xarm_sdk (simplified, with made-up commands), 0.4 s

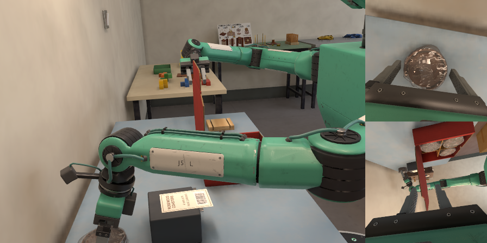R 560 -240 237, -2 91 -42, -100 -2 0, 40. L 813 383 49, 30 0 -95, 0 -100 0, 110. Base. Camera 645 960 492, -2 -95 -32, -100 4 -6
right.set_servo_cartesian([560.2, -239.8, 237.1, 179.3, 65.1, -89.5])
right.set_gripper_position(312)
left.set_servo_cartesian([813.3, 382.8, 49.4, 179.9, -17.6, -0.2])
left.set_gripper_position(849)
base.move(0.0, 0.0, 0.0)

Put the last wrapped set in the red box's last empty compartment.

right.set_servo_cartesian([560.1, -239.9, 237.6, 179.4, 65.1, -89.5])
left.set_servo_cartesian([814.5, 382.6, 45.0, 180.0, -17.7, -0.2])
base.move(0.0, 0.1, 0.0)
